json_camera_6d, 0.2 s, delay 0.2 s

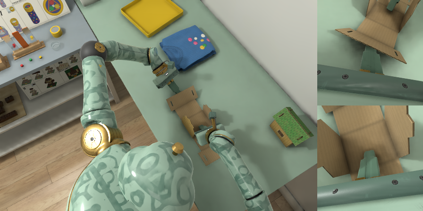R 185 97 1102, -19 -17 97, 92 -36 12, 0. L 91 -55 1162, 61 76 23, -71 65 -27, 0. Base. Camera 1058, -5 -44 -90
{"right": {"position": [0.185, 0.097, 1.102], "rotation": [-0.331, -0.917, -0.223, 0.925, -0.362, 0.116], "gripper": 0.000}, "left": {"position": [0.091, -0.055, 1.162], "rotation": [0.356, -0.004, -0.934, -0.707, 0.653, -0.272], "gripper": 0.000}, "base": [0.000, 0.000, 0.000]}

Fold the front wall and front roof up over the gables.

{"right": {"position": [0.185, 0.099, 1.108], "rotation": [-0.331, -0.919, -0.214, 0.925, -0.361, 0.121], "gripper": 0.000}, "left": {"position": [0.100, -0.040, 1.162], "rotation": [0.356, -0.006, -0.935, -0.707, 0.652, -0.274], "gripper": 0.000}, "base": [0.000, 0.000, 0.000]}
